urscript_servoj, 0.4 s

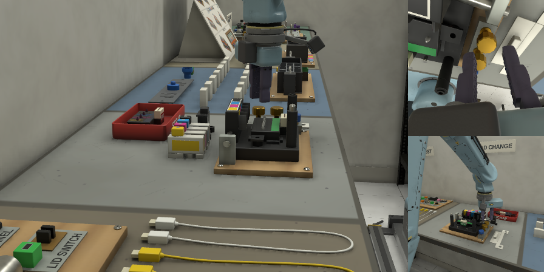R joints -2 12 -13 119 -12 59 -58, 445 -60 930, 0 1 -100, 50 -87 0, 27. Torso joints 399. Base. Camera 406 961 1141, 13 -95 -27, -99 -14 -1
servoj([-0.0333, 0.2012, -0.2185, 2.0721, -0.2101, 1.0226, -1.0157])
rq_move(160)
set_torso([0.399])
set_base([0.000, 0.000, 0.0000])

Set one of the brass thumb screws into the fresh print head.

servoj([-0.0258, 0.2343, -0.2142, 2.1058, -0.1758, 0.9433, -1.0094])
